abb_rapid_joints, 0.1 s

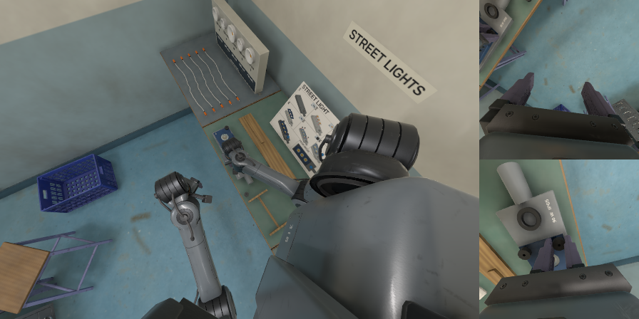R joints -12 -4 7 98 27 -85 10, 343 -308 856, 0 0 -100, 69 72 0, 24. L joints 14 -7 -45 99 12 -115 34, 389 -53 1056, 0 0 -100, 0 100 0, 94. Torso joints 619. Base. Camera 183 -50 1725, 15 -31 -94, -91 -42 0
T_ROB_R: MoveAbsJ [-11.8,-3.7,7.1,97.8,26.7,-84.9,9.6], vmax, fine, tool0;
T_ROB_R: g_MoveTo 23.8;
T_ROB_L: MoveAbsJ [14.1,-7.1,-44.5,99.4,11.7,-114.9,34.1], vmax, fine, tool0;
T_ROB_L: g_MoveTo 94.0;
Set_torso [619.0];
Set_base [0.0,0.0,0.0];

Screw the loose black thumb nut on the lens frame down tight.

T_ROB_R: MoveAbsJ [-10.1,-4.7,6.2,96.6,39.5,-84.9,24.6], vmax, fine, tool0;
T_ROB_R: g_MoveTo 17.2;
T_ROB_L: MoveAbsJ [14.1,-7.1,-44.5,99.3,11.7,-114.8,34.1], vmax, fine, tool0;
Set_base [0.1,0.0,0.0];
